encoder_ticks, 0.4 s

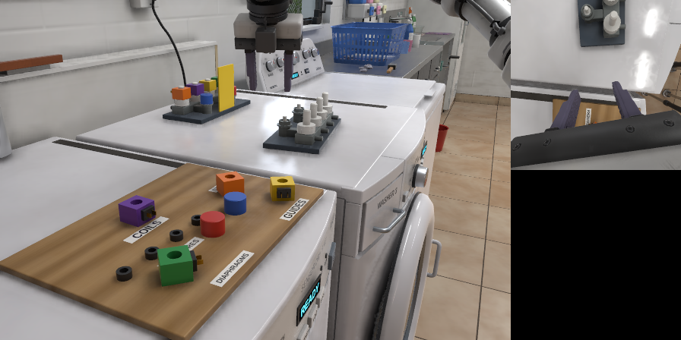R joints 56 116 -79 108 -76 102 125, 700 -35 165, 9 -27 -96, -95 -31 0, 52. Torso joints 690. Base. Camera 342 712 317, 43 -83 -36, -89 -46 0
2689,3362,1153,3276,1184,3209,3472,52,690,0,0,2048

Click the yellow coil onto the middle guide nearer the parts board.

2647,3311,1187,3398,1247,3153,3567,52,690,0,0,2048
